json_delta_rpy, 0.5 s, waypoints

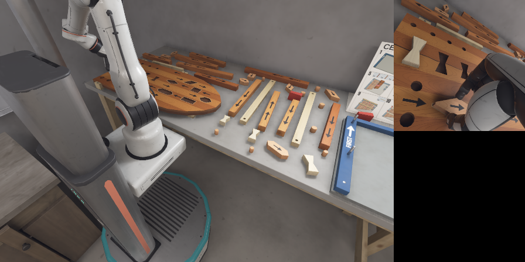R 276 368 919, 0 0 -100, 95 -32 0, 18, tips 21 39 177, 21 92 178, 9 64 89, -14 61 79, -31 59 72. Base. Camera -265 -478 1409, 59 42 -69, 57 -82 -1

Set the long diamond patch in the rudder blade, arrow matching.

{"arm": {"position": {"x": -0.1, "y": -1.0, "z": -1.5}, "grip": 0.17, "thumb": {"thumb_x": 0.0, "thumb_y": -3.5, "thumb_z": 0.2}, "index": {"index_x": 0.0, "index_y": 3.9, "index_z": 0.2}, "middle": {"middle_x": -0.1, "middle_y": -0.5, "middle_z": 0.3}, "ring": {"ring_x": -0.4, "ring_y": 0.1, "ring_z": -0.3}, "little": {"little_x": 0.8, "little_y": -0.3, "little_z": 0.7}}}
